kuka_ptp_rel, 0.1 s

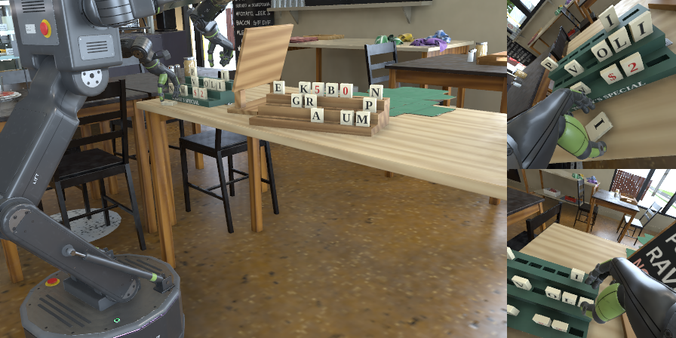R joints 101 24 -112 92 -124 51 -72, 601 -32 936, 10 37 -92, 97 -26 0, 31, tips 15 24 124, 24 70 125, 6 70 125, -10 40 66, -22 39 60. L joints 58 39 -77 111 28 -82 78, 491 137 813, 0 0 -100, -99 -12 0, 62, tips 15 -9 124, 24 -85 125, 7 -86 125, -10 -40 66, -21 -39 60. Torso joints 392. Base. Camera -754 -1311 1127, 73 61 -32, 63 -78 -4

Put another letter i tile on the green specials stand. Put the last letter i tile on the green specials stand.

R: GRIP(31.3)
L: PTP_REL {A1 -0.18, A2 0.12, A3 0.33, A4 -0.37, A5 0.20, A6 -0.75, A7 0.92}
L: GRIP(61.6)
